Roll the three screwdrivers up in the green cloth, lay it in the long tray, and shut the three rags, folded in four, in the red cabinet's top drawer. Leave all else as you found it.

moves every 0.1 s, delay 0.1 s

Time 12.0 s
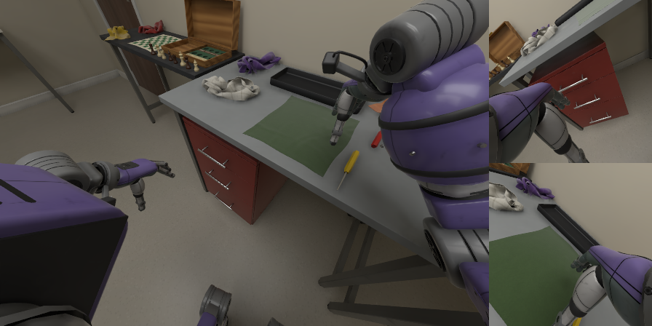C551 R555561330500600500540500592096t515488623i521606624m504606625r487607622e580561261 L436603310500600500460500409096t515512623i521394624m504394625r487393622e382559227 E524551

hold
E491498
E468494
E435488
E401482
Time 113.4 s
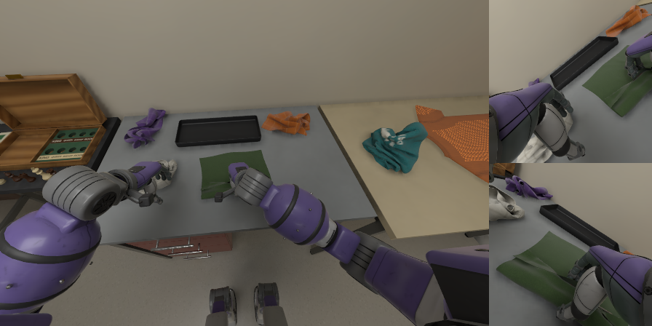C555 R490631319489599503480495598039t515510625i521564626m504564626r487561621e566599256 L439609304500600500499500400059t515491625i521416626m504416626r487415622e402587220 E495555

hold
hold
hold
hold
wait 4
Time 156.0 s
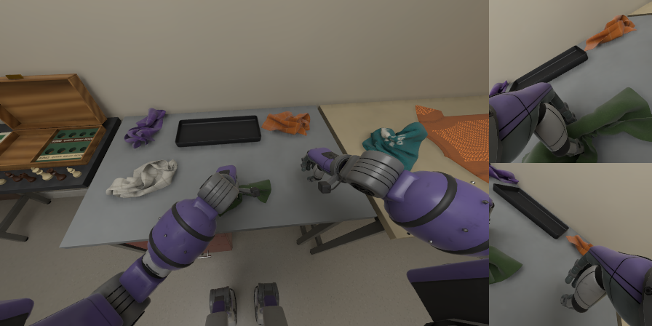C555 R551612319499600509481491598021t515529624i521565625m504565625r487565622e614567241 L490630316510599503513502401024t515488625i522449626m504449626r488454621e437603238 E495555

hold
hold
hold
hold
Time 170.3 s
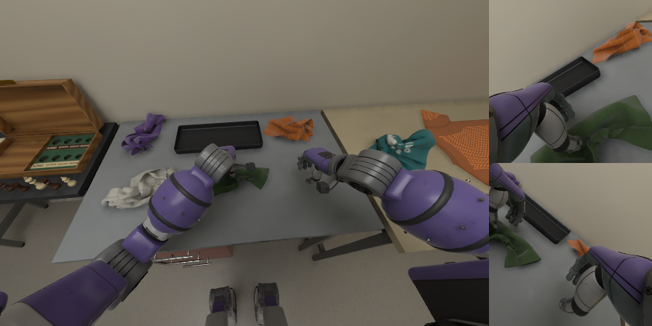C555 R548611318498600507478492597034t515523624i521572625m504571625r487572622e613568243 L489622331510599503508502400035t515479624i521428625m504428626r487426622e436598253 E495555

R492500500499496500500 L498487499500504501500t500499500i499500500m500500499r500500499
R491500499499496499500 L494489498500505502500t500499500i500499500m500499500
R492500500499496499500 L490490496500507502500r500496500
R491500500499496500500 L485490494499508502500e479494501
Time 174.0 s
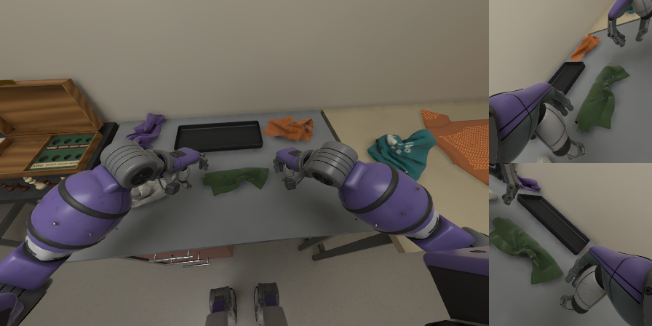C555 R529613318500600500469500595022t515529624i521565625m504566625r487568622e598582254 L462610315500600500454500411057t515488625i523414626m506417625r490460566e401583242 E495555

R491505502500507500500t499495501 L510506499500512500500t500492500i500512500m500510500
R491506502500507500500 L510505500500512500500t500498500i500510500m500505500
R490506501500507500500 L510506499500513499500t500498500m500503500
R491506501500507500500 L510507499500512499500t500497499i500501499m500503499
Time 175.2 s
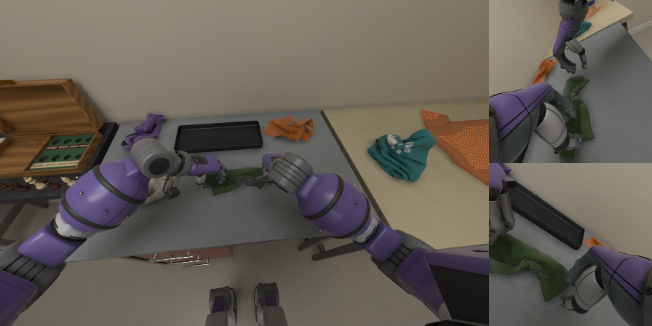C555 R518621320500600500499500600025t515527624i521566625m504567625r487568622e580594256 L474619314500600501415500447029t515475624i523431626m506431625r490460566e403583250 E495555

R493508501500507500500 L507512499500512499500
R493508501501507500500 L507512499500512499500
R494508500500505500500 L506510499500510500500
R496506500500504500500 L504508499500508500500
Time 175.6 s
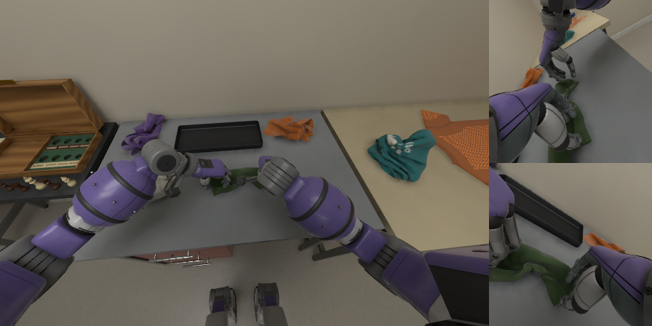C555 R515625321500600500509500600025t515527624i521566625m504567625r487568622e574597255 L477624314500600500407500464029t515475624i523431626m506431625r490460566e405583252 E495555

R498504500 L502505500500505500500
hold
hold
hold
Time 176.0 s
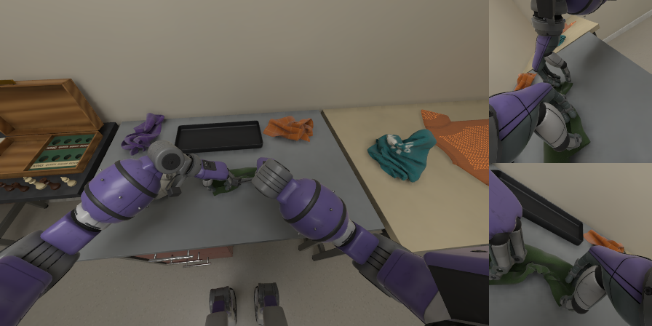C555 R514626321500600500513500599025t515527624i521566625m504567625r487568622e572598255 L478626314500600501404500472029t515475624i523431626m506431625r490460566e407583254 E495555

hold
R500502500 L500502500
R500504500 L500504500
R500506500 L500506500
R500507500 L500507500
R499508500 L501508500
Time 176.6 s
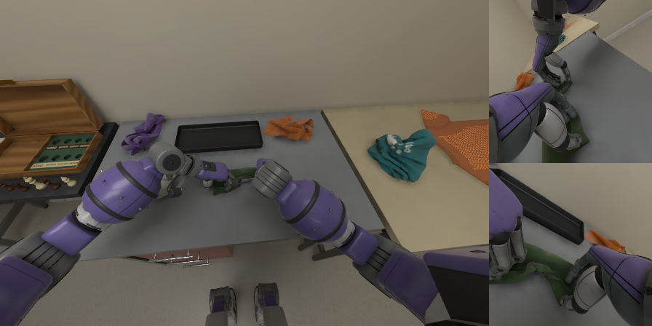C555 R514628321500600500513500599025t515527624i521566625m504567625r487568622e572598254 L478628314500600500404500471029t515475624i523431626m506431625r490460566e407584254 E495555

R499507501e502499500 L501507500
R500506501 L501506500
R500504501 L500505500
R500503499
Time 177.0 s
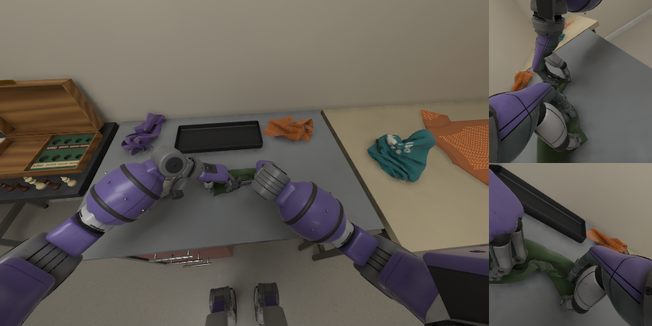C555 R514631321500600500513500599025t515527624i521566625m504567625r487568622e572598254 L479631314500600501404500471029t515475624i523431626m506431625r490460566e408584253 E495555

Rm500501501
Ri500501501
hold
Lt499500500
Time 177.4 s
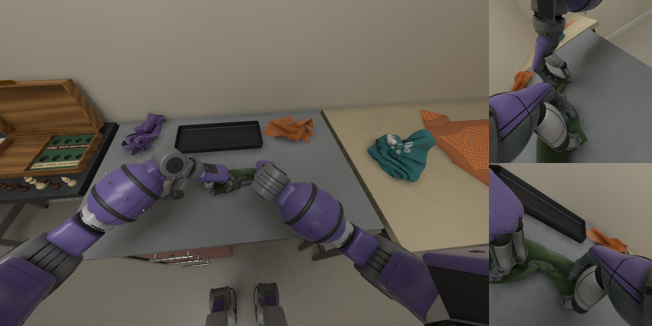C555 R514631321500600501513499599025t515527624i521566625m504566625r487568622e572598254 L479631314500600501404500471029t515475624i523431626m506431625r490460566e408584253 E495555

Rt500502500i500498500m500499501r500497500 Lt500498500i500503500m500502500
Rt500505500i500495500m500496500r500495500 Lt500495500i500506500m500505500
Ri500495500m500495500r500494500 Lm500505500
Rt500504500i500494500m500496500r500494500 Lt500495500i500506500m500505500
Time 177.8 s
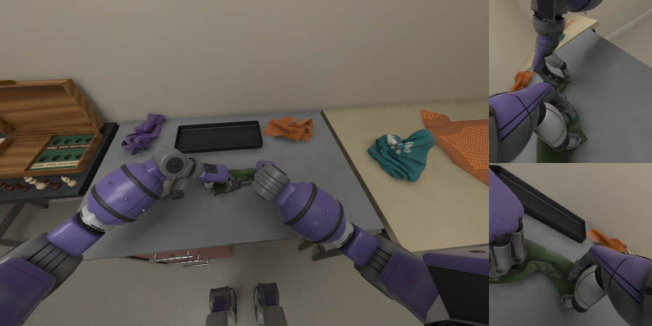C555 R514631321500600501513499599019t515530624i521563626m504564625r487564622e572598254 L479631314500600501404500471024t515474624i523435626m506434625r490460566e408584253 E495555

Rt500504500i500494500m500496500r500494500 Lt500495500i500506500m500505500
Rt500504500i500494500m500496500r500494500 Lt500495500i500506500m500505500
Rt500504500i500494500m500496501r500494500 Lt500495500i500506500m500505500
Rt500504500i500494500m500496501r500494500 Lt500495500i500506500m500505500
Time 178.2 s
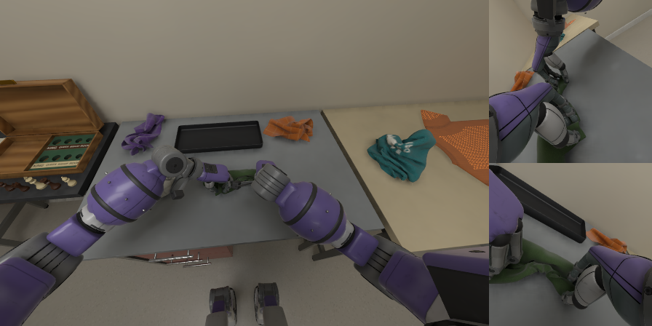C555 R514631321500600501513499599008t515535624i521557626m504558625r487556622e572598254 L479631314500600501404500471013t515469625i524442626m506440626r490460566e408584253 E495555

Rt500505500i500493499m500495500r500494500 Lt500494500i500507500m500506500
Rt500505500i500493499m500495500r500494500 Lt500494500i500507500m500506500
Rt500505500i500494498m500495500r500495500 Lt500494499i500507498m500506499
Rt500507499m500495500 Lt500493499m500506499
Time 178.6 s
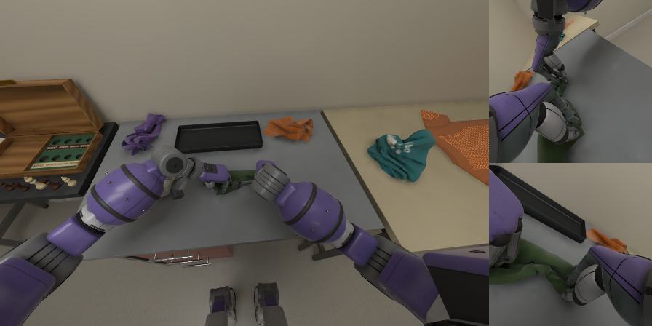C555 R514631321500600501513499599000t515537625i521551626m504553625r487549622e572598254 L479631314500600501404500471000t515464625i524450626m506447626r490460566e408584253 E495555

Rt500504499i500498499m500495500 Lt501497499i500501499m500502499
Rt501510497i500495498m500499499 Lt502487496i498505498m499505497r500500499
Rt502522493i499489496m500496498 Lt503477491i496510496m498510494r500500497
Rt503532487i498484493m501494496 Lt504469486i495514494m498514492
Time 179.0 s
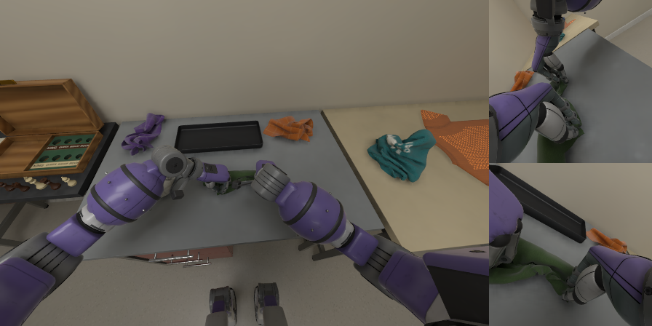C555 R514631321500600501513499599000t515537626i522549625m504550625r487547622e572598254 L478631314500600501404500471000t514462625i524451625m506449625r490460565e408584253 E495555

Rt504534485i497483492m501492496 Lr500500497
Lr500500497
L500503499499500500500
Lr500500497
